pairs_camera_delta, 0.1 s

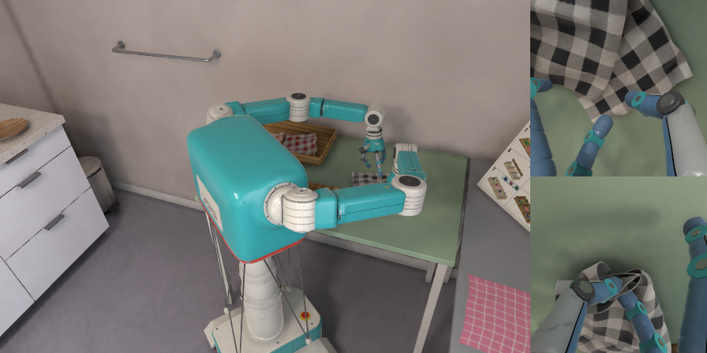R 493 73 1533, 6 71 70, -99 -4 13, 0, tips 0 -4 122, 76 0 122, 0 6 121, -75 0 122. L 434 -48 1618, 12 84 53, -99 13 2, 21, tips 0 17 123, 96 0 109, 0 -17 123, -96 0 109. Base. Camera 1095, -9 -78 -62

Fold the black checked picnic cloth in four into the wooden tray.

R: position x=+0 y=+2 z=-1 rotation rx=+0.3 ry=-1.5 rz=-1.0 thumb thumb_x=+0 thumb_y=+16 thumb_z=-11 index index_x=-1 index_y=+0 index_z=+0 middle middle_x=+0 middle_y=-20 middle_z=-14 ring ring_x=+0 ring_y=+0 ring_z=+0 | L: position x=+5 y=+4 z=+3 rotation rx=+0.0 ry=-1.2 rz=-0.2 grip=+1 thumb thumb_x=+0 thumb_y=-1 thumb_z=-1 index index_x=+1 index_y=+0 index_z=+0 middle middle_x=+0 middle_y=+0 middle_z=+0 ring ring_x=-1 ring_y=+0 ring_z=+0 | base forward=+0 left=+0 turn_left=+0.0
